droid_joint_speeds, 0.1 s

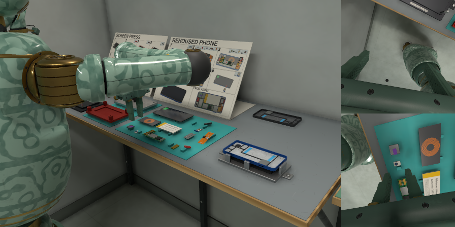R joints 97 38 -89 121 122 -110 37, 417 -130 68, 0 -1 -100, 99 -16 0, 28. L joints 103 83 -66 127 164 -144 104, 354 374 212, 0 0 -100, 0 -100 0, 110. Torso joints 261. Base. Camera -289 -800 463, 74 55 -38, 57 -82 -7

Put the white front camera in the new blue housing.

[-0.17, -0.06, -0.06, -0.06, -0.23, 0.08, -0.05, 0.75, 0.00, 0.00, 0.00, 0.00, 0.00, 0.00, 0.01, 0.00, 0.000, 0.000, 0.000, 0.00]
